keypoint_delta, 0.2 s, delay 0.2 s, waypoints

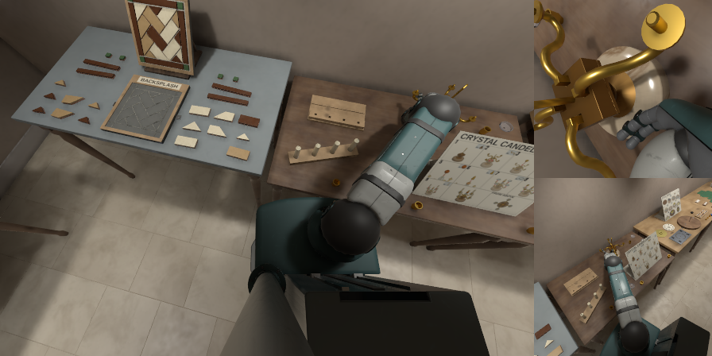R 700 769 668, 39 3 92, 38 90 -20, 70, tips 15 4 124, 24 89 126, 6 89 126. Base. Head 0 69. Camera 873, 0 93 36, 100 0 0

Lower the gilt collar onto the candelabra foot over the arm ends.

R489456478475528513489528495t500499500i500500500m501501500 B500500500 E500495
